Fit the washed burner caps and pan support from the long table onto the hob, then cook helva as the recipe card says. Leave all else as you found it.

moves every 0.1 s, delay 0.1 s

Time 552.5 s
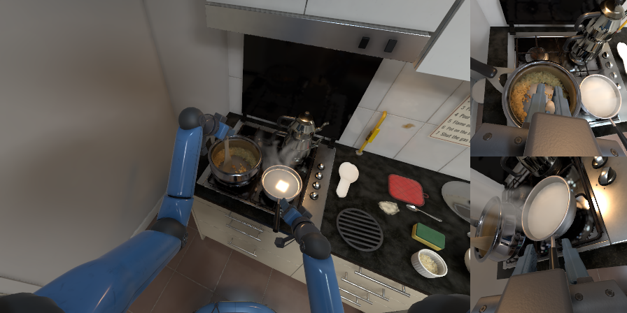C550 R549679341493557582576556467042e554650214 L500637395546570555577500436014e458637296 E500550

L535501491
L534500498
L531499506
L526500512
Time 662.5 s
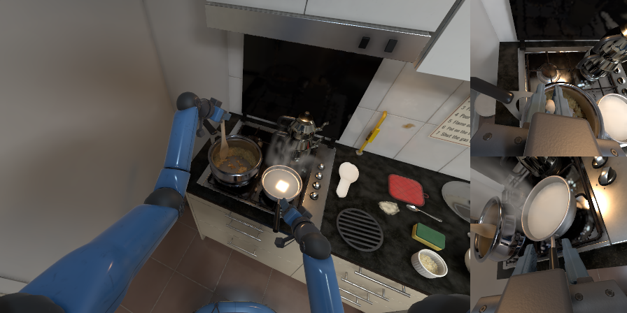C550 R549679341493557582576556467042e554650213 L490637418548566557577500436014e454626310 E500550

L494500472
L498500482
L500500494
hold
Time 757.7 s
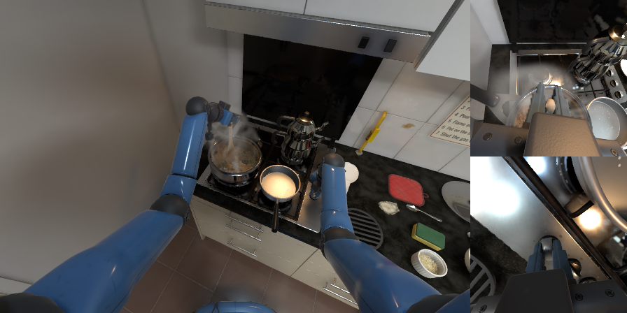C550 R590708368500600500443500582016e568640291 L499637417550564559577499436014e457627309 E500550

L480500491501500501500
L485500484
L490500482
L495500489
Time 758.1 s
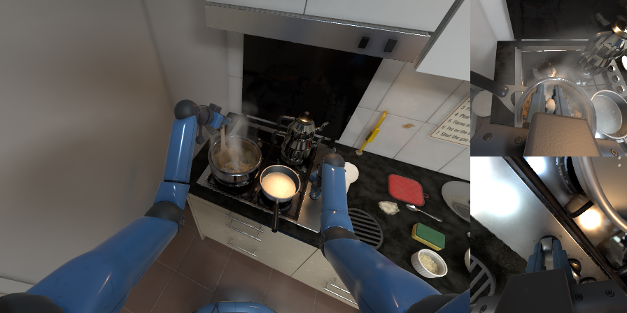C550 R590708368500600500443500582016e568640292 L492637411549564559577500436014e454632304 E500550

L499500497
L500500500
hold
hold
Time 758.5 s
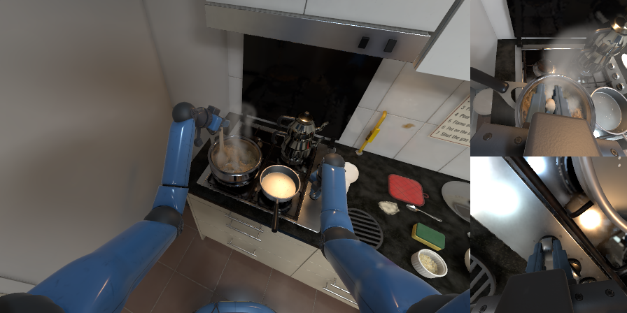C550 R590708368500600500443500582016e568640291 L491637410549564559577501436014e453632303 E500550

hold
hold
hold
hold
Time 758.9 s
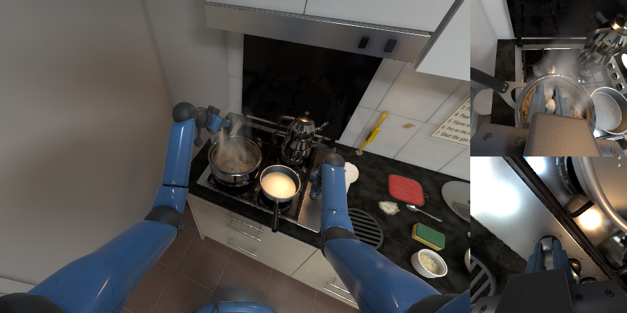C550 R590708368500600500443500582016e568640292 L491637410549564559577501436014e453632303 E500550

hold
hold
hold
hold
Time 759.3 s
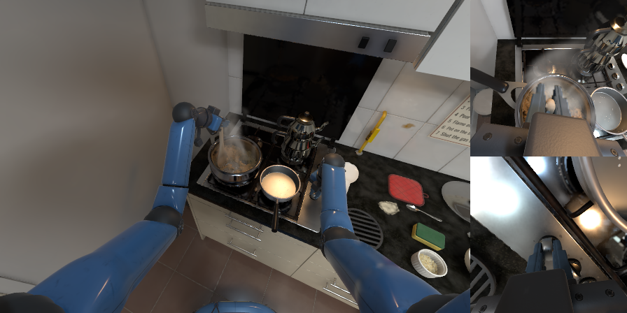C550 R590708368500600500443500582016e568640292 L491637410549564559577501436014e453632303 E500550

hold
hold
hold
hold
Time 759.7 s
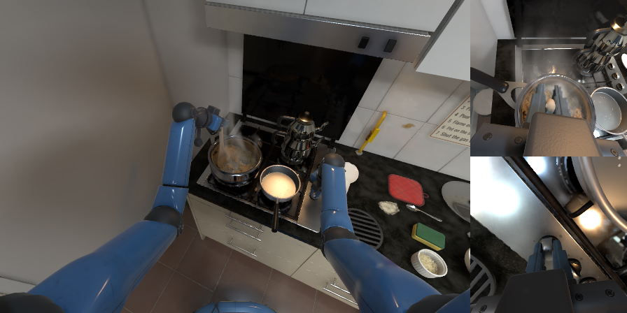C550 R590708368500600500443500582016e568640292 L491637410549564559577501436014e453632303 E500550

hold
hold
hold
hold
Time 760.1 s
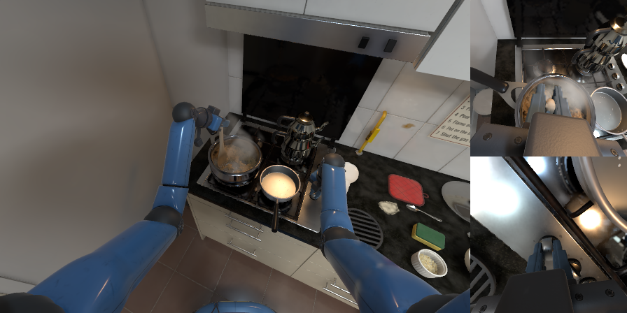C550 R590708368500600500443500582016e568640292 L491637410549564559577501436014e453632303 E500550

hold
hold
hold
hold
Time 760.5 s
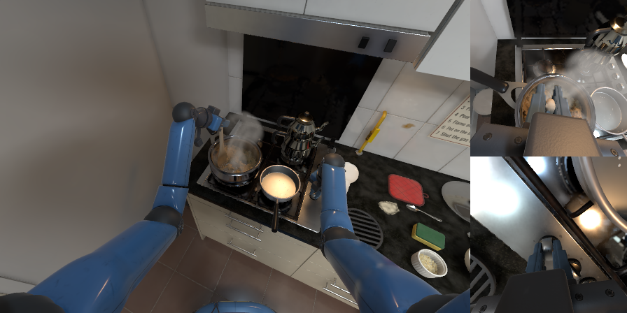C550 R590708368500600500443500582016e568640292 L491637410549564559577501436014e453632303 E500550

hold
hold
hold
hold
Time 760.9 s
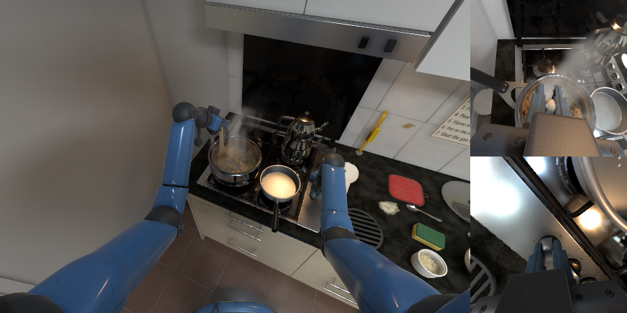C550 R590708368500600500443500582016e568640292 L491637410549564559577501436014e453632303 E500550

hold
hold
hold
hold
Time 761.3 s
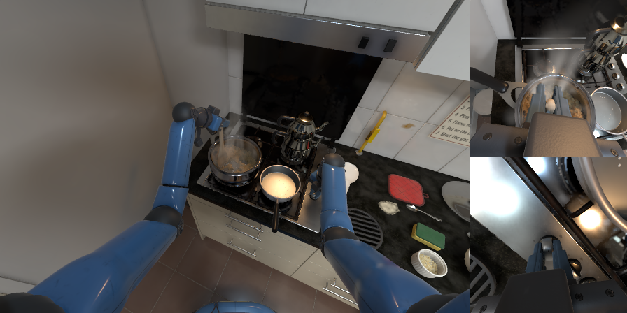C550 R590708368500600500443500582016e568640292 L491637410549564559577501436014e453632303 E500550

hold
hold
hold
hold
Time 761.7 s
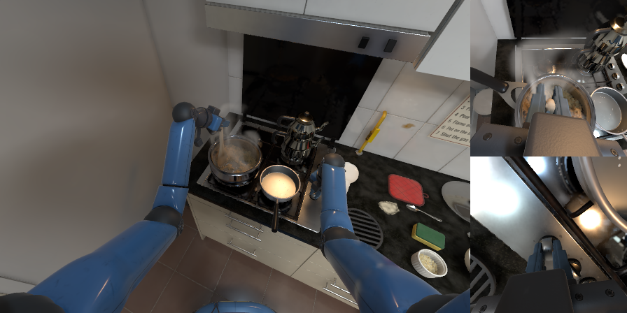C550 R590708368500600500443500582016e568640292 L491637410549564559577501436014e453632303 E500550

hold
hold
hold
hold
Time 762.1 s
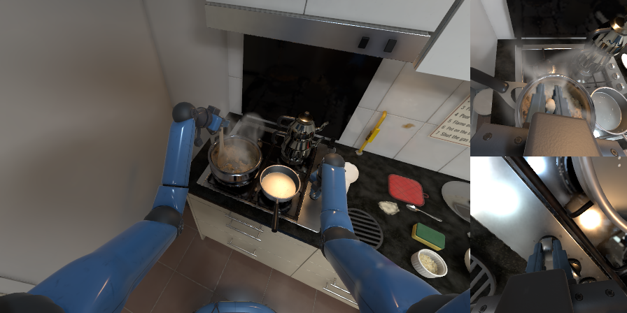C550 R590708368500600500443500582016e568640292 L491637410549564559577501436014e453632303 E500550

hold
hold
hold
hold
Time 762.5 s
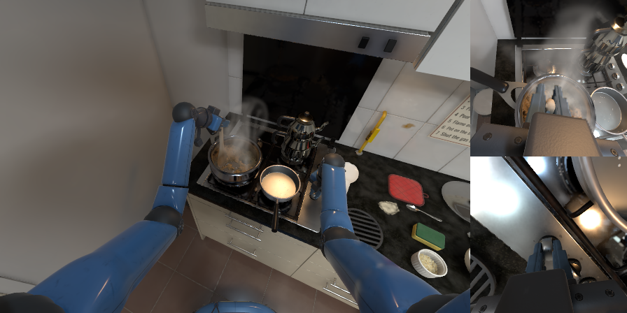C550 R590708368500600500443500582016e568640292 L491637410549564559577501436014e453632303 E500550

hold
hold
hold
hold
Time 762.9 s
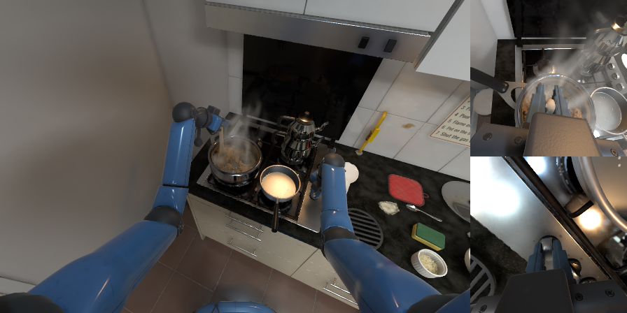C550 R590708368500600500443500582016e568640292 L491637410549564559577501436014e453632303 E500550

hold
hold
hold
hold
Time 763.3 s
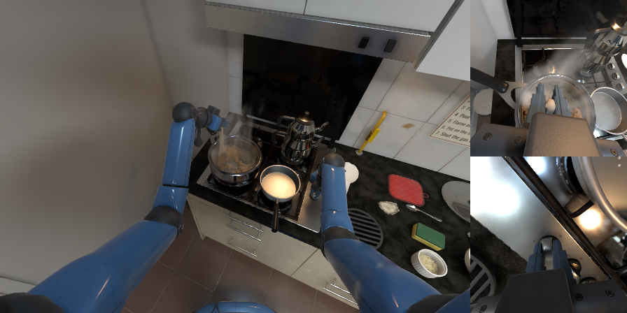C550 R590708368500600500443500582016e568640292 L491637410549564559577501436014e453632303 E500550

hold
hold
hold
hold
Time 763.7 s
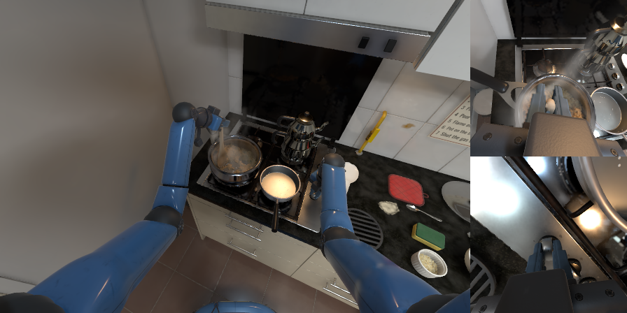C550 R590708368500600500443500582016e568640292 L491637410549564559577501436014e453632303 E500550

hold
hold
hold
R500500501501521500500 L503500488
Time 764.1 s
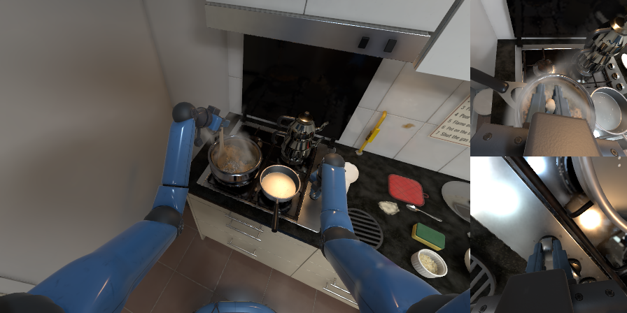C550 R590708368500600500446500584016e568640291 L492637410549564559577501436014e453632303 E500550

R500500501501542500500 L507500475
R500500500501549500500 L514500470
R500500500501550500500 L521500472
R500500500501551500500 L528500477
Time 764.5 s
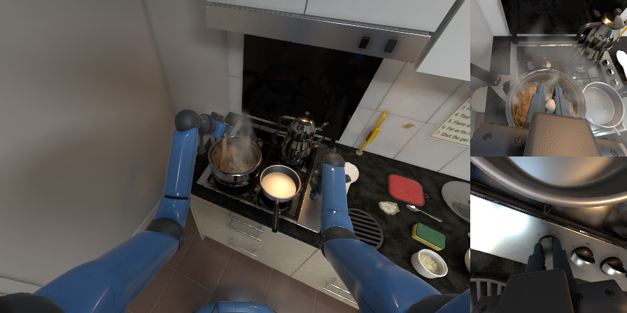C550 R590708368500600500508500600016e568640292 L497637399549564559577501436014e456638295 E500550

R500500500501550500500 L532500482
R500500500501550500500 L533500488
R500500499500551500500 L533499495499500499500
R500500499500551500500 L531499504
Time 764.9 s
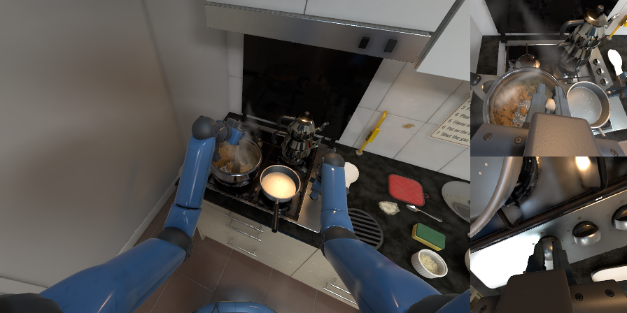C550 R590708368500600500575500567016e568639292 L511637393548564559577501436014e462639292 E500550

R500500499500550500500 L527499512
R500500499500550500500 L520500519
R499500499500550500500 L514499524
R499500499500550500500 L505499529
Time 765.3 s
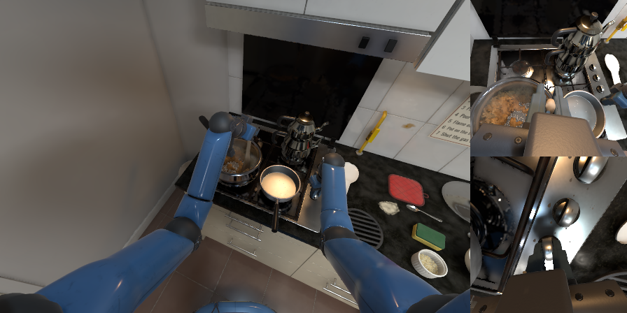C550 R590708368500600500600500497016e568639292 L521637401549565559577501436014e467633299 E500550

R499500498500547500500 L496499532
R499500498500529500500 L485499533
R499500498500510500500 L478499531
L472499527
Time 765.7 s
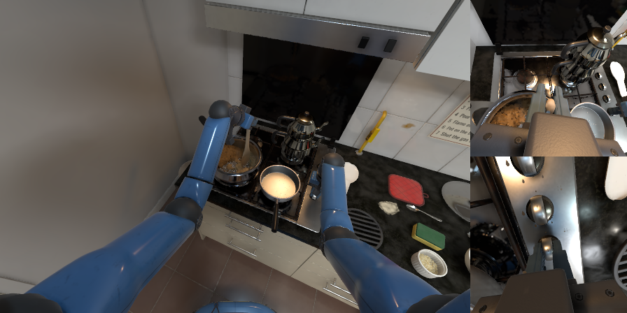C550 R590708368501600500590499456017e568640291 L516637416549564558577499436014e465624308 E500550

L468499523
L465499517
L463499510
L464499502
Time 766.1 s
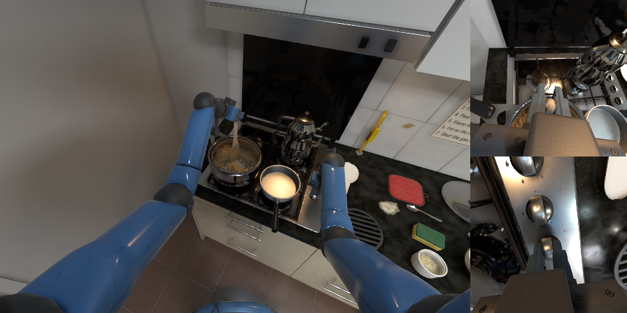C550 R590708368501600500590499456017e568640291 L502637423550564558577498436014e459621313 E500550

L467499495
L473500487
L478500480
L486500473
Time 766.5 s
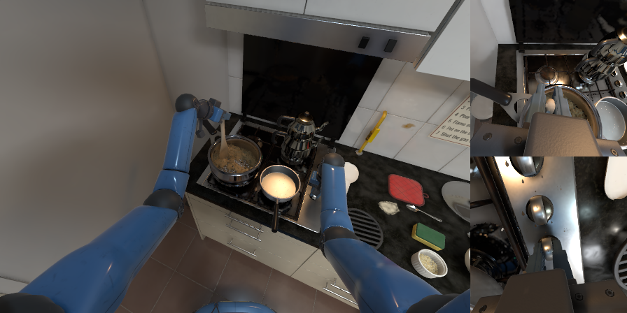C550 R590708368501600500590499456017e568639292 L490637419550564559577499436014e453626309 E500550

L493500471
L498500481
hold
hold
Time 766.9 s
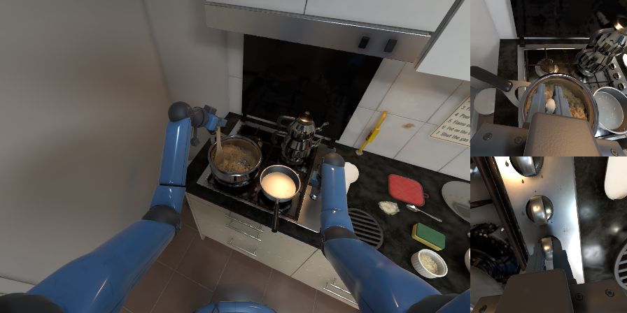C550 R590708368501600500590499456017e568639292 L488637411549564559577500436014e452632303 E500550

L500499499
hold
hold
hold
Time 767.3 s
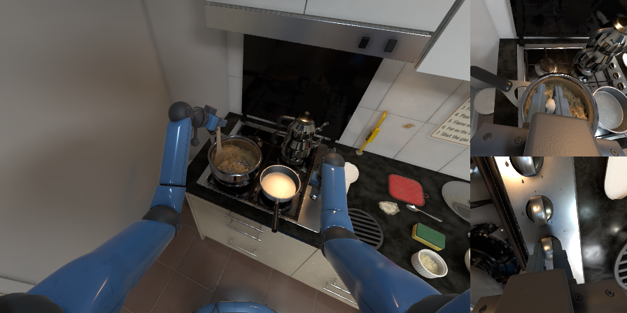C550 R590708368501600500590499456017e568640291 L489637411549564559577500436014e452632303 E500550

hold
hold
hold
hold
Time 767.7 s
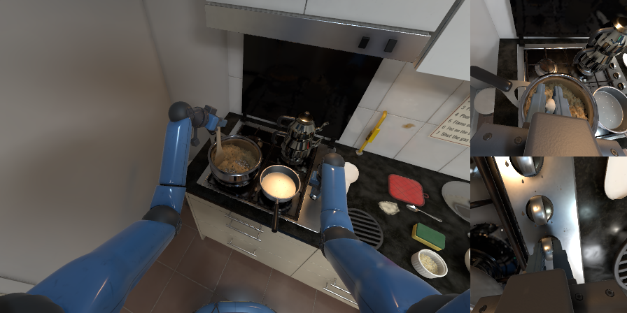C550 R590708368501600500590499456017e568640291 L489637411549564559577500436014e452632303 E500550

hold
hold
hold
hold
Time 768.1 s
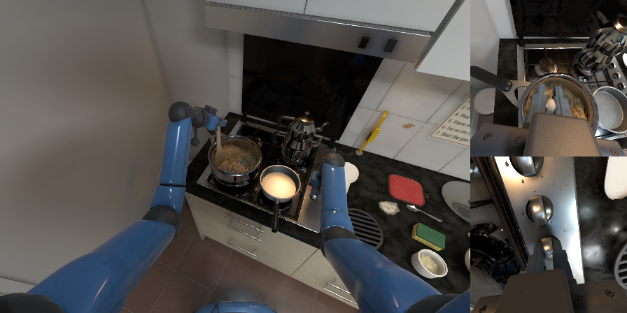C550 R590708368501600500590499456017e568640291 L489637411549564559577500436014e452632303 E500550

hold
hold
hold
hold
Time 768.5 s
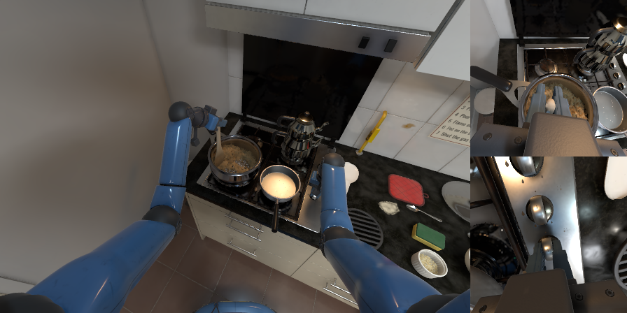C550 R590708368501600500590499456017e568640291 L489637411549564559577500436014e452632303 E500550

hold
hold
hold
hold
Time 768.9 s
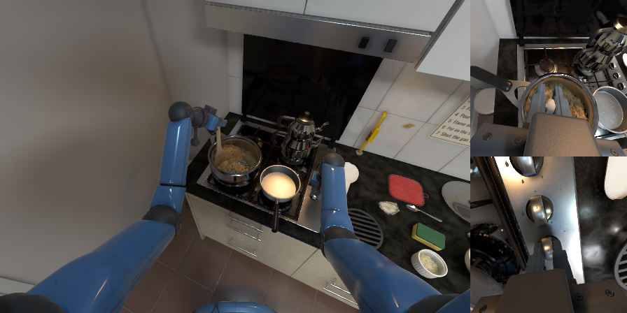C550 R590708368501600500590499456017e568640291 L489637411549564559577500436014e452632303 E500550

hold
hold
hold
hold
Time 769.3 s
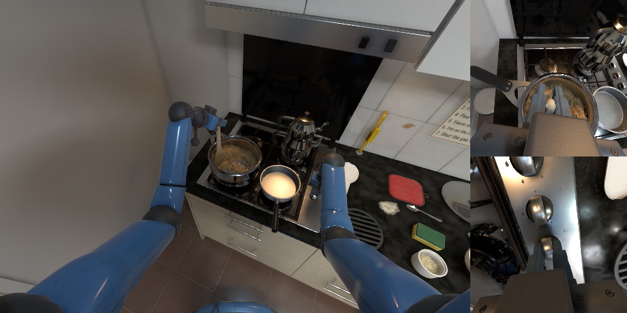C550 R590708368501600500590499456017e568640291 L489637411549564559577500436014e452632303 E500550

hold
hold
hold
hold
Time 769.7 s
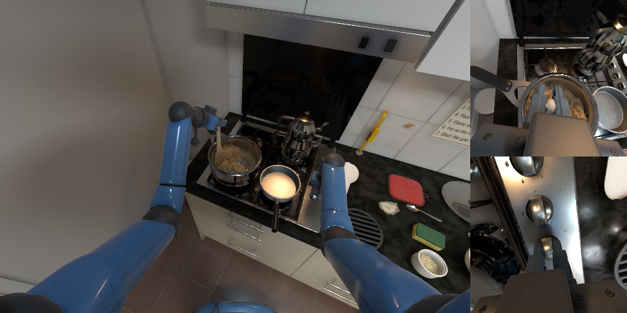C550 R590708368501600500590499456017e568640291 L489637411549564559577500436014e452632303 E500550

hold
hold
hold
hold
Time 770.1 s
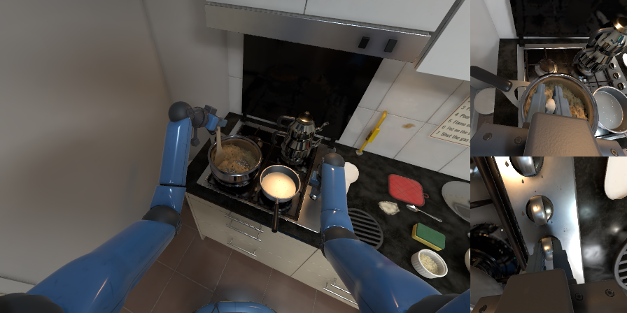C550 R590708368501600500590499456017e568640291 L489637411549564559577500436014e452632303 E500550

hold
hold
hold
hold
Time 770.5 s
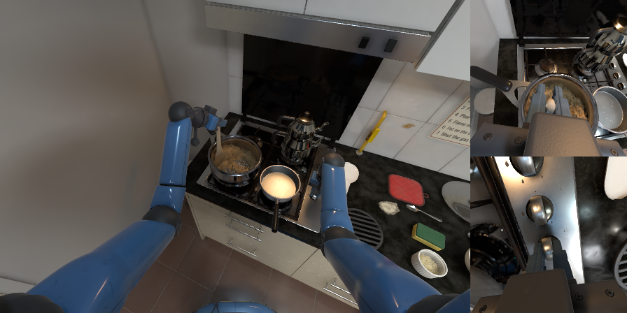C550 R590708368501600500590499456017e568640291 L489637411549564559577500436014e452632303 E500550

hold
hold
hold
hold
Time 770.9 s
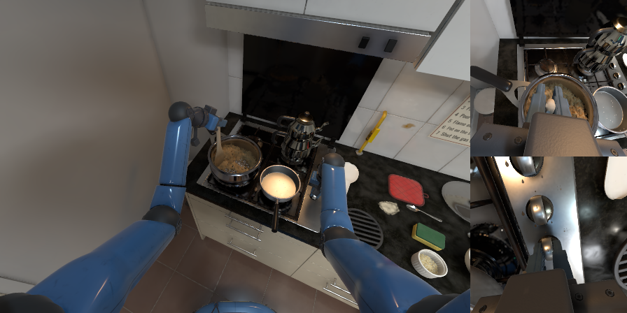C550 R590708368501600500590499456017e568640291 L489637411549564559577500436014e452632303 E500550

hold
hold
hold
hold
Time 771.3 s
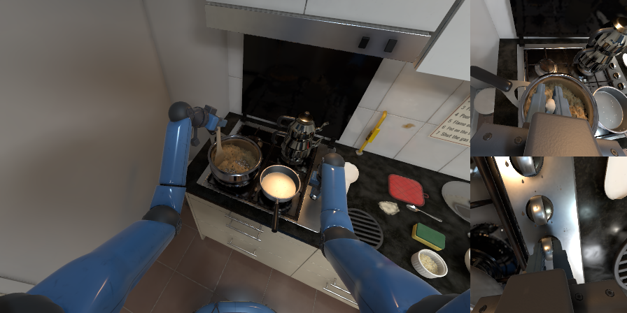C550 R590708368501600500590499456017e568640291 L489637411549564559577500436014e452632303 E500550

hold
hold
hold
hold
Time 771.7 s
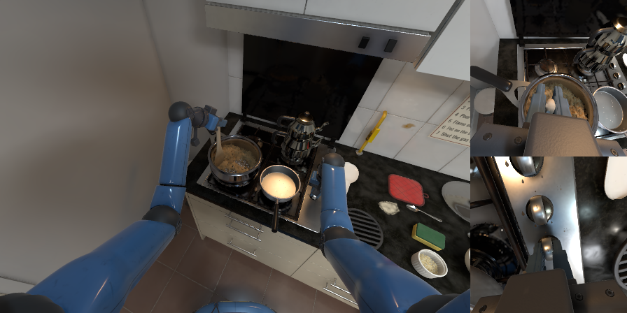C550 R590708368501600500590499456017e568640291 L489637411549564559577500436014e452632303 E500550

hold
hold
hold
hold
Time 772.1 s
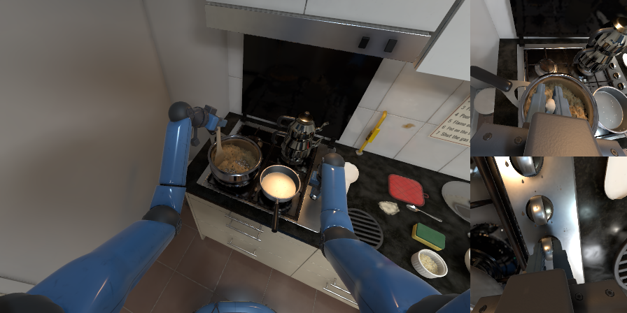C550 R590708368501600500590499456017e568640291 L489637411549564559577500436014e452632303 E500550

R499500499499502500526 L500485498501500498500
L501471496501500495500
L498467494502500490500
L494470492504499487500
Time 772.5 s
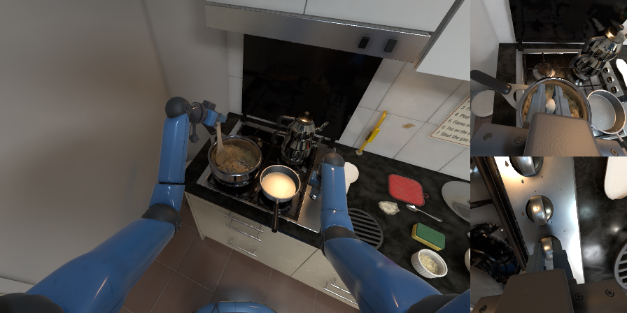C550 R590708368501600500590499456017e568639292 L488628410554559560577495436014e451631304 E500550

L490473490504499485500
R499496499 L489476488504499483500
R499483499500501500500 L489479488505499482500
R500469499501501501500 L491481488505499482500
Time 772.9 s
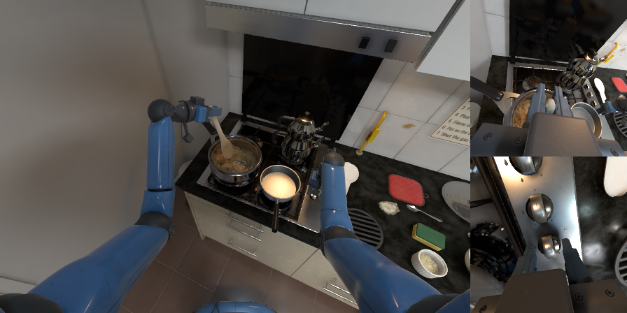C550 R590705367501600499589499454043e568640291 L484617405565540565575480437014e446636299 E500550

R498463497503504503500 L495485487505499483500
R494462495505507505500 L500491487505499484500
R491462492508509506500 L510499486504499485500
R489461491510511508500 L520505485504499486500
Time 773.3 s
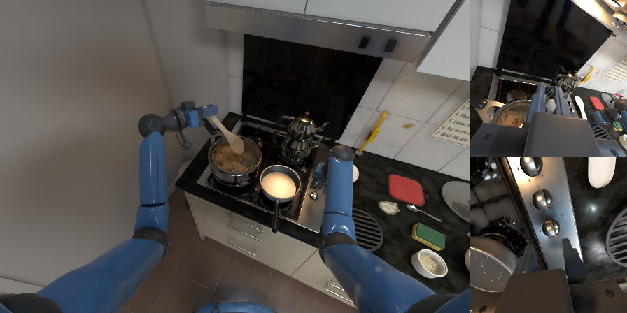C550 R588689366495600508584508446043e567643286 L484613399571519568569466436014e445642290 E500550

R488462492510512509500 L530510485504499488500
R487462494509512509500 L535514485503500489500
R484463495509512509500 L537516484503500489500
R482464497509512510500 L538517485503499489500
